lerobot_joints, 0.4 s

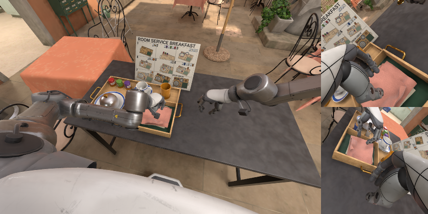R joints 101 60 -134 117 -27 2 112, 506 -116 977, 0 0 -100, 31 95 0, 24, tips 15 31 135, 26 70 136, 7 71 135, -11 44 72. L joints 37 52 -70 140 13 -82 74, 477 123 929, 3 -1 -100, -96 29 -3, 35, tips 14 -25 134, 26 -76 135, 7 -76 135, -11 -44 71. Torso joints 789. Base. Head 14 54. Camera 126 18 1478, 56 14 -81, 25 -97 0
{"right_j1.pos": 101.2, "right_j2.pos": 59.8, "right_j3.pos": -133.9, "right_j4.pos": 116.5, "right_j5.pos": -27.1, "right_j6.pos": 1.9, "right_j7.pos": 112.4, "right_grip.pos": 23, "right_thumb_x.pos": 15.2, "right_thumb_y.pos": 30.6, "right_thumb_z.pos": 134.6, "right_index_x.pos": 25.9, "right_index_y.pos": 70.5, "right_index_z.pos": 135.5, "right_middle_x.pos": 6.7, "right_middle_y.pos": 70.6, "right_middle_z.pos": 135.2, "right_ring_x.pos": -10.7, "right_ring_y.pos": 43.8, "right_ring_z.pos": 71.5, "left_j1.pos": 36.8, "left_j2.pos": 52.0, "left_j3.pos": -70.4, "left_j4.pos": 139.8, "left_j5.pos": 12.8, "left_j6.pos": -81.9, "left_j7.pos": 74.2, "left_grip.pos": 34, "left_thumb_x.pos": 14.3, "left_thumb_y.pos": -25.0, "left_thumb_z.pos": 134.4, "left_index_x.pos": 25.7, "left_index_y.pos": -76.2, "left_index_z.pos": 135.2, "left_middle_x.pos": 6.7, "left_middle_y.pos": -76.3, "left_middle_z.pos": 135.3, "left_ring_x.pos": -10.6, "left_ring_y.pos": -43.6, "left_ring_z.pos": 71.3, "t1.pos": 789.3, "forward.pos": 0.0, "left.pos": 0.0, "turn_left.pos": 0.0, "pan.pos": 14.4, "tilt.pos": 54.4}

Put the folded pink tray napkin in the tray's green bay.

{"right_j1.pos": 101.2, "right_j2.pos": 59.8, "right_j3.pos": -133.9, "right_j4.pos": 116.5, "right_j5.pos": -27.1, "right_j6.pos": 1.8, "right_j7.pos": 112.4, "right_grip.pos": 23, "right_thumb_x.pos": 14.8, "right_thumb_y.pos": 30.8, "right_thumb_z.pos": 134.6, "right_index_x.pos": 25.9, "right_index_y.pos": 70.3, "right_index_z.pos": 135.5, "right_middle_x.pos": 6.7, "right_middle_y.pos": 70.7, "right_middle_z.pos": 135.8, "right_ring_x.pos": -10.7, "right_ring_y.pos": 43.8, "right_ring_z.pos": 71.6, "left_j1.pos": 32.5, "left_j2.pos": 42.3, "left_j3.pos": -73.7, "left_j4.pos": 138.3, "left_j5.pos": 3.7, "left_j6.pos": -98.1, "left_j7.pos": 85.5, "left_grip.pos": 34, "left_thumb_x.pos": 14.3, "left_thumb_y.pos": -24.8, "left_thumb_z.pos": 134.4, "left_index_x.pos": 25.7, "left_index_y.pos": -76.3, "left_index_z.pos": 135.2, "left_middle_x.pos": 6.7, "left_middle_y.pos": -76.2, "left_middle_z.pos": 135.3, "left_ring_x.pos": -10.6, "left_ring_y.pos": -43.6, "left_ring_z.pos": 71.4, "t1.pos": 789.5, "forward.pos": 0.0, "left.pos": 0.1, "turn_left.pos": 0.0, "pan.pos": 14.3, "tilt.pos": 54.4}
